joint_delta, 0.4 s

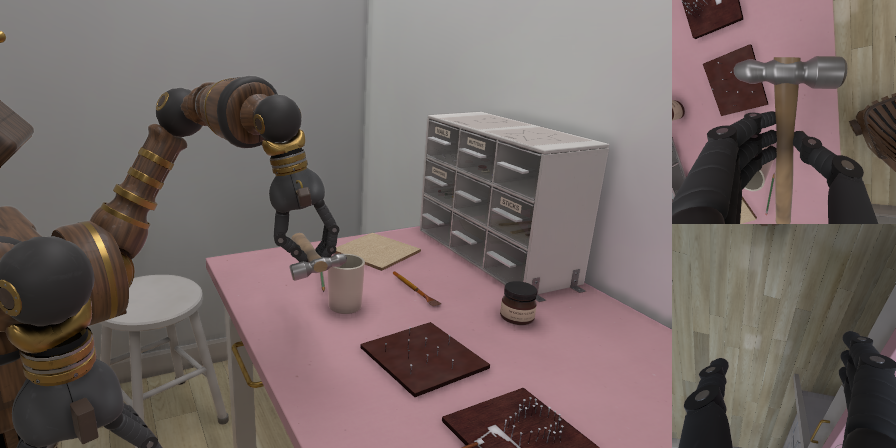R joints 112 -21 5 9 -115 -67, 666 15 134, 0 0 -100, 0 100 0, 126, tips 0 -75 145, 23 74 147, 0 74 147, -23 74 147. L joints 6 145 95 -43 79 -118, 463 471 199, 22 13 -97, -50 -84 -22, 13, tips 0 17 145, 23 -15 147, 0 -14 146, -23 -13 146. Torso joints 413. Camera 1153 -84 584, -70 62 -35, 66 75 1

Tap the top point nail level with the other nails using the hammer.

R501500499500501500500t500500500 L425493510567513645487t500470484i500519492m500517493r500514494
